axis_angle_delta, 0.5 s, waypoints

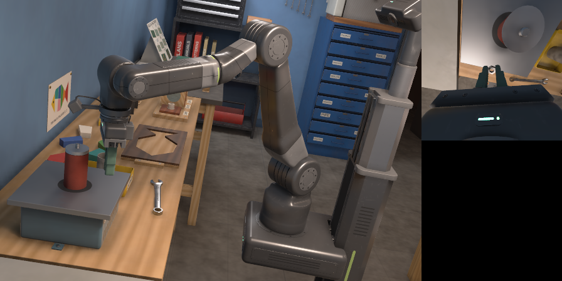R 534 324 180, 1 0 -100, 39 -92 0, 16. Base. Camera 269 1303 648, 4 -94 -34, -98 -10 16

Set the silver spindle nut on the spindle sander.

position: 5.4 -0.9 7.0; rotation: -0.57 0.82 0.01 0.2; gripper: 0.8
